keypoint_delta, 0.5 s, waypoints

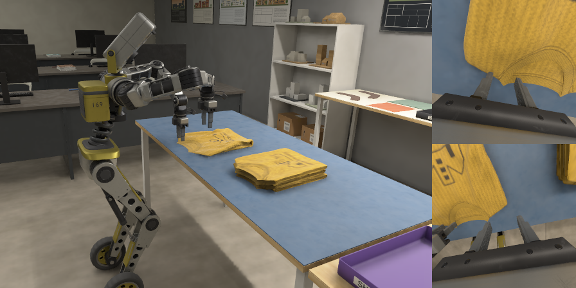R -32 475 1692, 0 100 0, 47 0 -88, 55. L -180 615 1899, 0 100 0, 47 0 -88, 47. Base. Camera 646, 1 32 95, 100 -3 0

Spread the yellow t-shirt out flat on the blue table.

R500499500 L499520498499499503503499495 B500500500
